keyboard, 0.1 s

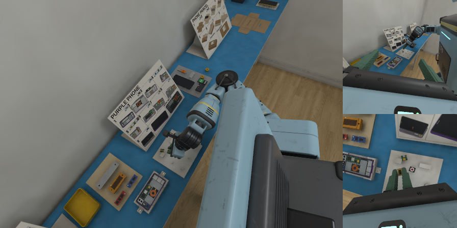R -90 829 263, -50 87 4, 14 4 99, 12. L -159 572 -273, 1 16 99, 99 16 -4, 110. Base. Camera 1760, -9 87 49, 100 10 0

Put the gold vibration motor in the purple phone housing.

R> a3 s9 q4 x2
